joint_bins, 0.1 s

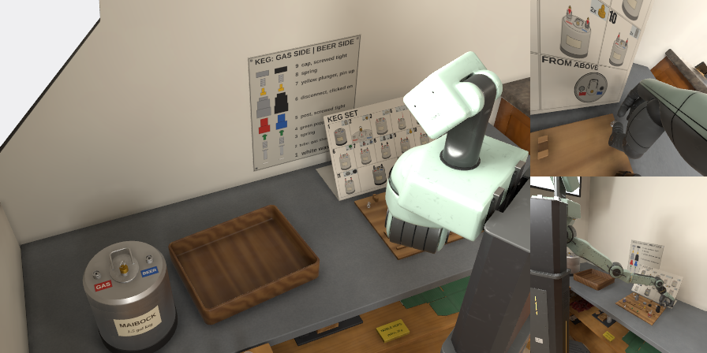R joints 73 53 32 -1 -48 1, 327 -765 787, 0 0 -100, 27 -96 0, 5, tips 22 39 128, 24 73 131, 8 53 90, -13 49 80. Torso joints 590. Base. Camera -234 819 2115, 51 -58 -64, -76 -64 -3

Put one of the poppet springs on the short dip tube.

128 128 127 128 129 128 10 128 128 128 128 128 128 128 128 128 128 128 128 128 128 128 128
